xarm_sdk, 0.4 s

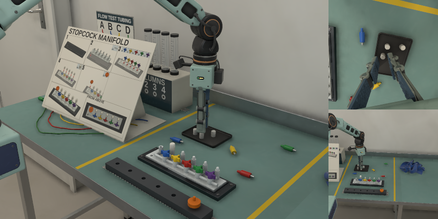R 611 -156 52, 0 0 -100, 91 42 0, 25. Base. Camera -179 -740 520, 67 62 -40, 68 -73 -1
arm.set_servo_cartesian([610.7, -156.4, 52.0, -179.7, 0.0, 115.1])
arm.set_gripper_position(154)
base.move(0.0, 0.0, 0.0)

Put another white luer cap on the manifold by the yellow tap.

arm.set_servo_cartesian([609.2, -155.9, 32.5, -179.7, 0.0, 115.0])
